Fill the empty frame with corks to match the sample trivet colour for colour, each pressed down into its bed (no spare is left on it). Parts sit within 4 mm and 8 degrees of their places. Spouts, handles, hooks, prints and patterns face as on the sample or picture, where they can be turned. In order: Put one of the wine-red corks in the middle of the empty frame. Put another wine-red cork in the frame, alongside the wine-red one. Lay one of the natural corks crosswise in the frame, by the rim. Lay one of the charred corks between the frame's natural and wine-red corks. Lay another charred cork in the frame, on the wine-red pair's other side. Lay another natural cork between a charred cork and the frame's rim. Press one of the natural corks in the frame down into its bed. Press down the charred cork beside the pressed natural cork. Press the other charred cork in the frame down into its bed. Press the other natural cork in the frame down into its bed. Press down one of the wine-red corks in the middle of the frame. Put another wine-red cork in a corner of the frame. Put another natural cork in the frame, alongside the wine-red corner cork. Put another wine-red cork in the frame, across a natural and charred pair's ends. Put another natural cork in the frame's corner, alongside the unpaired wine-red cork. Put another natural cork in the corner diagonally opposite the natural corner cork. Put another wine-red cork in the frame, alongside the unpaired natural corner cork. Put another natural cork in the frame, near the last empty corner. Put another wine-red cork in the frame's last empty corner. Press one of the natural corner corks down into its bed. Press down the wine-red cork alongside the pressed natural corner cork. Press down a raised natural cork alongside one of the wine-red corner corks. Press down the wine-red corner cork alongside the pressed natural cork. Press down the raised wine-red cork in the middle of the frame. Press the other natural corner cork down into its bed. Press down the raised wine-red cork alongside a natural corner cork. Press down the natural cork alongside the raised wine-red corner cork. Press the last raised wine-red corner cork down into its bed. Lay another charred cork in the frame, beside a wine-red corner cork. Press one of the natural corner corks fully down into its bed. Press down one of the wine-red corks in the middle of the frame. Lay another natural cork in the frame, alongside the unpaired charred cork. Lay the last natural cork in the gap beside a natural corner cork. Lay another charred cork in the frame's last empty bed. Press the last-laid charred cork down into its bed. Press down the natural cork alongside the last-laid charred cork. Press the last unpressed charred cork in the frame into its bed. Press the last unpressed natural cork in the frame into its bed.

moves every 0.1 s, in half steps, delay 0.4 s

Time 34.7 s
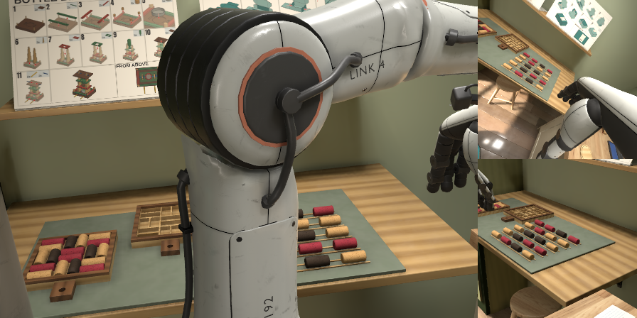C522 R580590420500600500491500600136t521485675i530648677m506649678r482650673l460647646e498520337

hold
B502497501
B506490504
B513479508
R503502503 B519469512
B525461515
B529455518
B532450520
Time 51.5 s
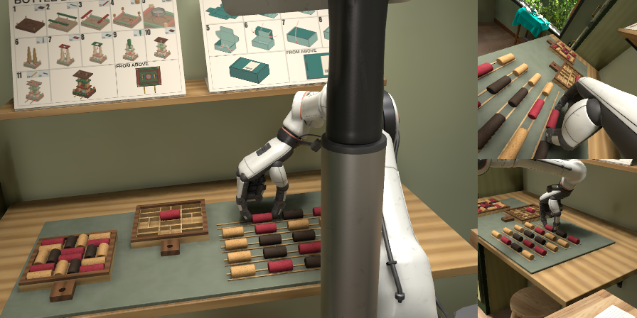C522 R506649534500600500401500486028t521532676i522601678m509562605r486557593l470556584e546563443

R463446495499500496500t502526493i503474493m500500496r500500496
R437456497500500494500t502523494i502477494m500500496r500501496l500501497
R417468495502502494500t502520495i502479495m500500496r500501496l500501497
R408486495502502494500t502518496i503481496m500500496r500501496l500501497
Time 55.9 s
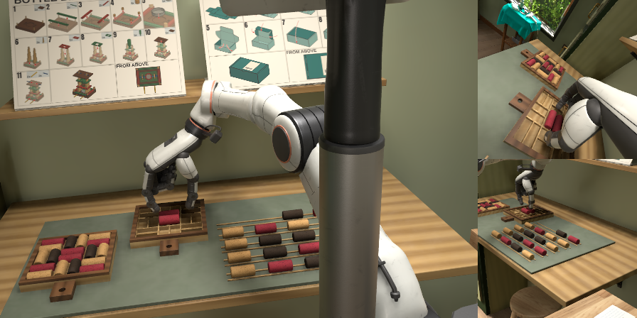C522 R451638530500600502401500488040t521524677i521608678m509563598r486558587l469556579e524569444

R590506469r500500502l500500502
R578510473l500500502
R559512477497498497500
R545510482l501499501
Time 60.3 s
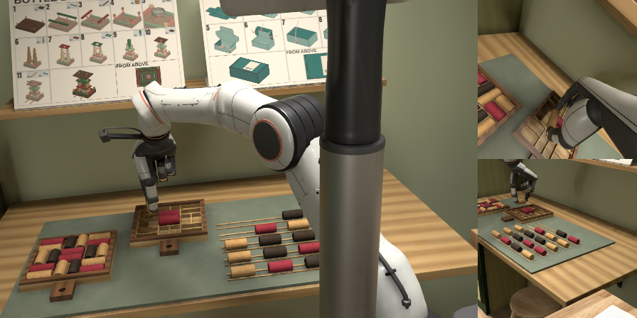C522 R435635531502599489472511595028t521534676i521601678m509564589r486560580l469560572e516560427

R498498499500502500500
hold
hold
R504526501500498500500
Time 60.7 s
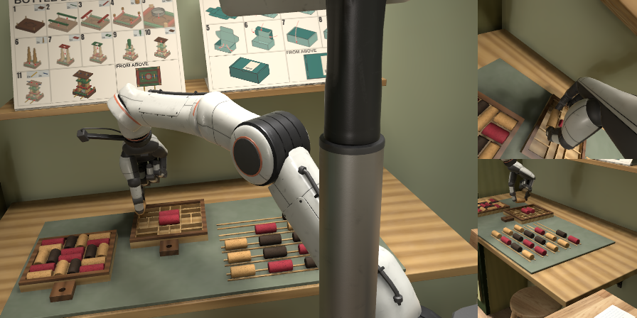C522 R429636532501599488488512599028t521534676i521601678m509564589r486560580l469560572e508567431

R504552501500496500500
R504548501
R502522501
R501504503504500501500
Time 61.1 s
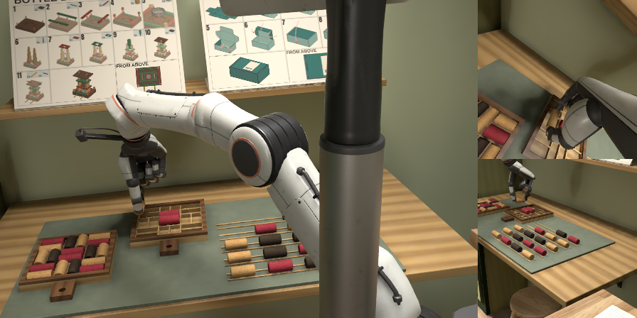C522 R429638532502599488488512598028t521534676i521601678m509564589r486560580l469560572e507568432

R502500505506500502500
hold
hold
R502498501502500501500t500516497i502486498
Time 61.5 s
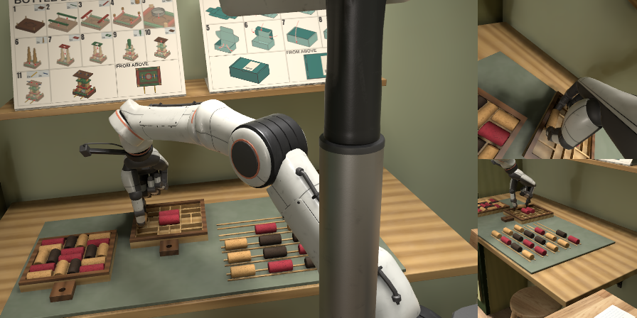C522 R429645533502599488486512598028t521534676i521601678m509564589r486560580l469560572e507568432

hold
hold
R503500497510500502500t501511498i502489498
R503502492518500502500t500504499i500497499
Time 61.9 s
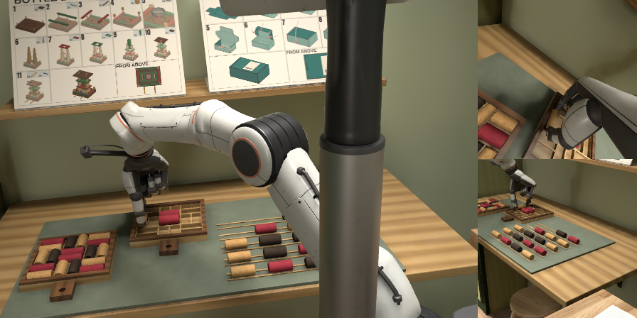C522 R429645534501599490486510599028t521533676i521601677m509564589r486560580l469560572e507568432

R503500492514500503500t501500500i500501500
Rt501499500i500501500
Rt500498500i500501500
R501494496t500498500i500502500
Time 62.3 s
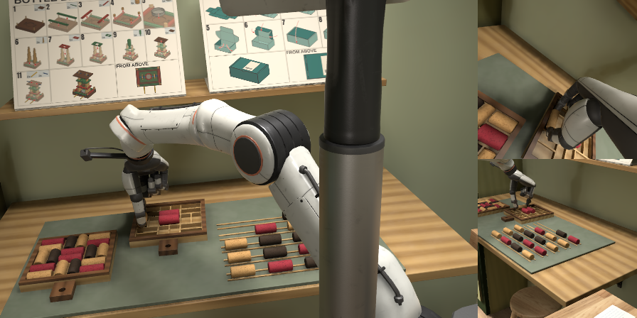C522 R429646534500600497486503599028t520533677i521601678m509564589r486560580l469560572e509565429

R502470494500502500500t500493500i500506500m500499503r500499502l500499502
R507448492500500500500t500493500i500506500m500499508r500496504
R524454487502488501500m500499508r500498508l501497507
R544478484500474500500i500501500m500500509r500499506l501498504
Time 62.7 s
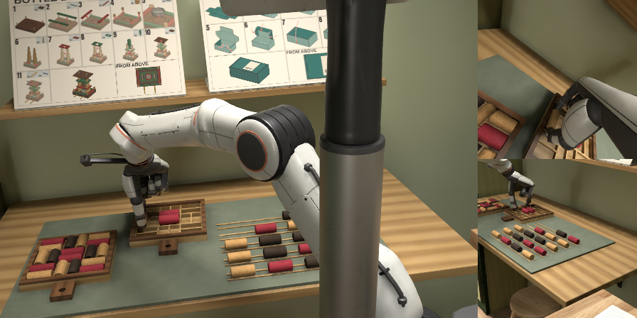C522 R429646534500600499486501599031t521531677i521603678m509564589r486560580l469560572e509564428

R560492481500466500500m500499508r500500504l501498508
R569494480500464500500m500499507r500500503
R572496477500462500500r500500503l501499506
R572498477497462501500r500500503
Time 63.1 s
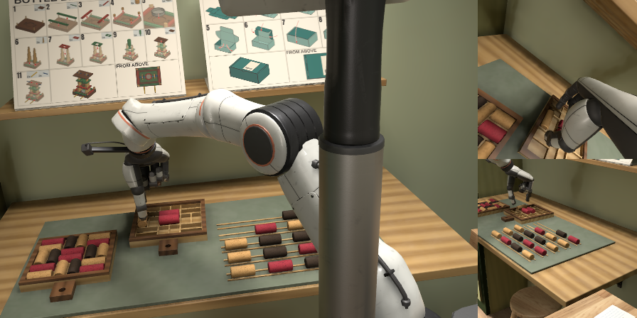C522 R432638532500600500480500598040t521524677i521609678m509563597r486558586l469557577e512561425

R572498477497462501500m500500501r500500503
R572498477498462499500r500500503
R572498477498462499500
R572498477497464501500
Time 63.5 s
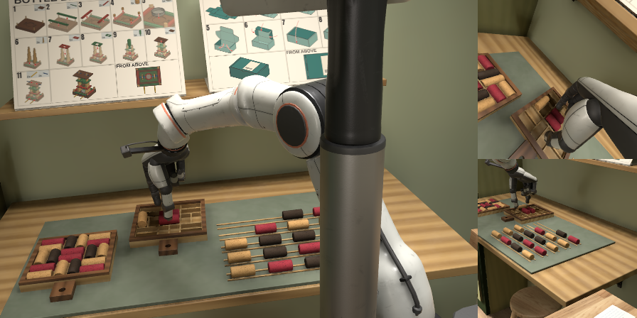C522 R446638527501600500454500589040t521524677i521609678m509562604r486558590l470555584e524552419

R572498477497464501500
R570498476497462501500
R568498478497462501500
R570498476498462499500
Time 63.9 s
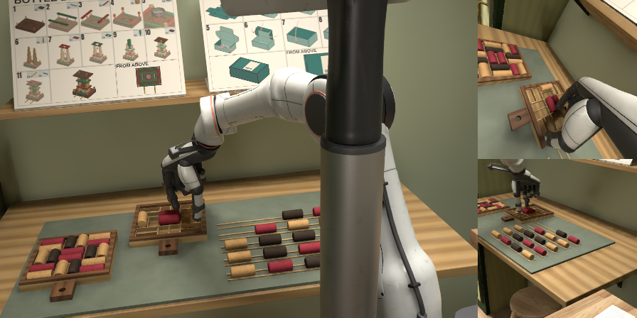C522 R463638522501600501428500570040t521524677i521609678m509562605r486557594l470555585e536547413

R570498476498462499500
R570500476496462499500
R572500477496462499500
R570502476496462499500
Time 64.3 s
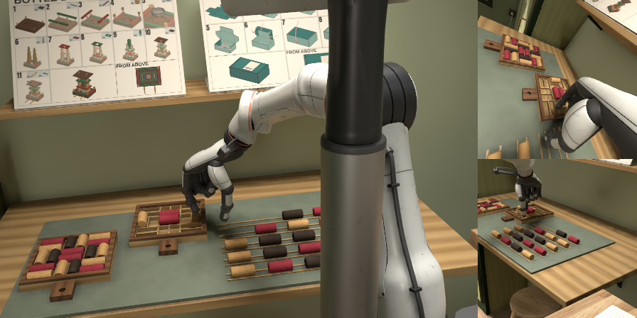C522 R475638518500600501413499550040t521524677i521609678m509562605r486558594l470555585e540546411

R570504476496460499500
R568506478496462499500
R563510478496466499500
R556510480496470499500
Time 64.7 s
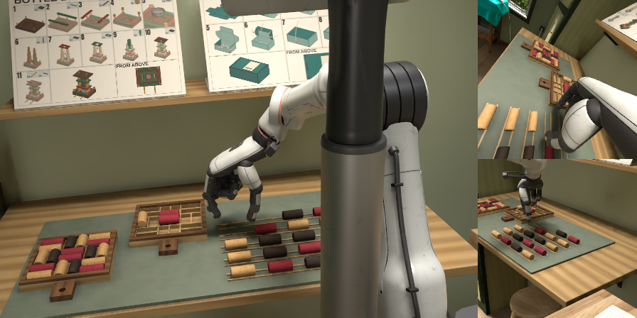C522 R492638512500600502402499520040t521524677i521609678m509562605r486558594l470555585e545546412

R546508485496474499500
R533508491497482497500
R517506493497490497500
hold
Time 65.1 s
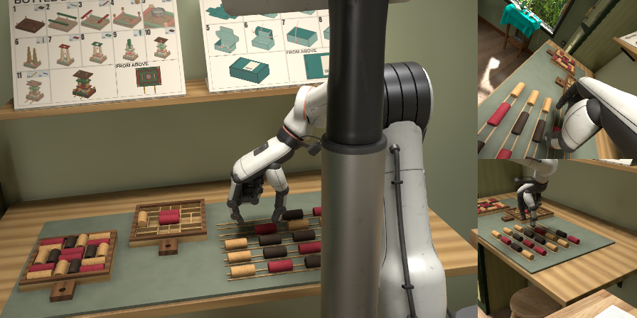C522 R505640508499600502400499494040t521524677i521609678m509562605r486558594l470555585e547547415

hold
hold
hold
R501522496498502499500t500504500i500497500
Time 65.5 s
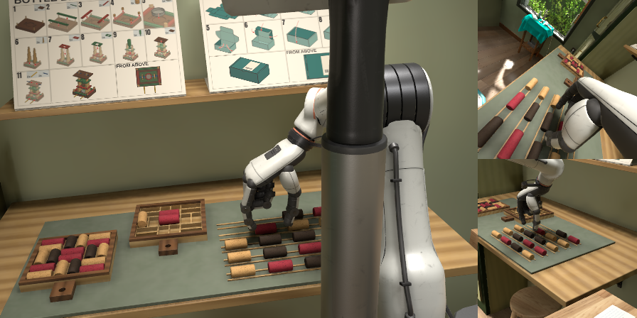C522 R510641506499600501401500485040t521524677i521609678m509562605r486558594l470555585e548547417

R499542496500504500500t500506500i500495500
R499540496i500495500
R499522496t500505500i500495500
R501510496500500500500t500504500i500495500
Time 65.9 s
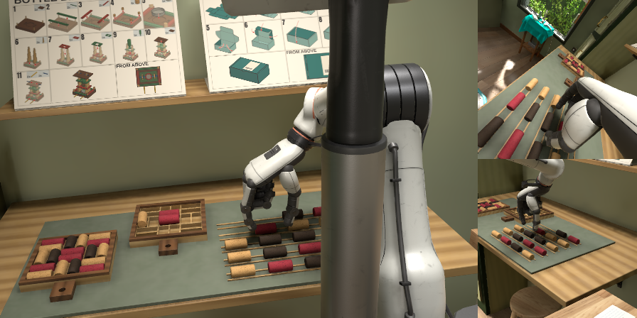C522 R510641506500600500401500485040t521524677i521609678m509562605r486558594l470555585e548548417

R501502498t500504499
Rt502516497i502484497m500500497r500500497l500501497
R501496498t503527493i504473493m500499495r500500496l501500496
R501478498t503529493i504471492r500500496l501501496
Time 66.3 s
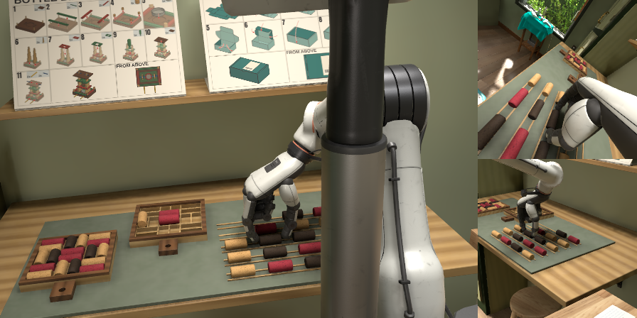C522 R510649506500600500401500486031t521530677i521603678m509562605r486558594l470555585e548548419

R500460500500502500500t502527494i503473493m500500495r500500496l501501496
R493450502500514500500t502524495i502476494m500500495r500500496l501501496
R481454506499526497500t501521495i502478495r500501496
R464460512499534497500t501517496i502482496m500500496r500501496l500501497
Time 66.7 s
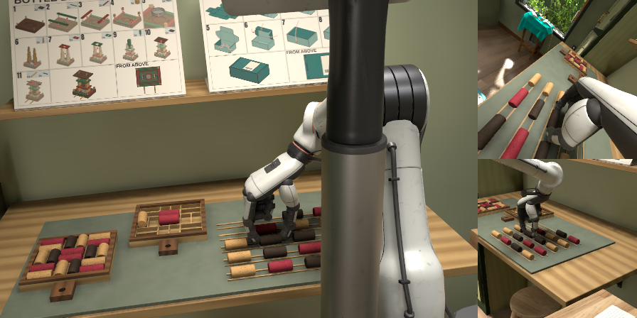C522 R510648506500600500401500486026t521534676i522600678m509561601r486557590l470556581e548548418

R448468520499538497500t501513497i502486497m500500496r499501496l500501497
R439478522499538497500t501511498i502488498m500500496r499501496l500501497
R437488522501536498500t500510498i501490498m500501496r499501497l500501497
R435494521500538500500r500501497
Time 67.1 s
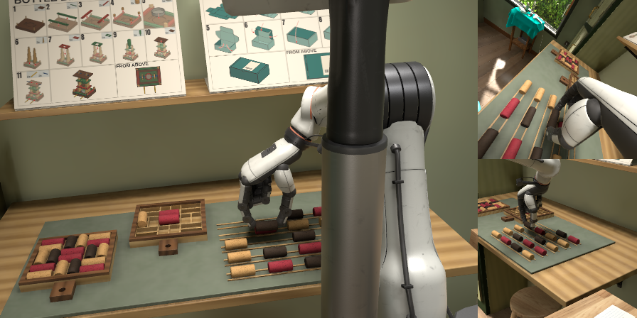C522 R505638507501600498400501503026t521534676i521600678m509561595r486558585l470557577e547546413

R434496523500538500500t501510498i501489498m500502498r500502498l500501498
R436500524501538498500t501511498i501488498
R436500524503538499500m500501499r499502499
R434498523503538499500t501512498i502487498
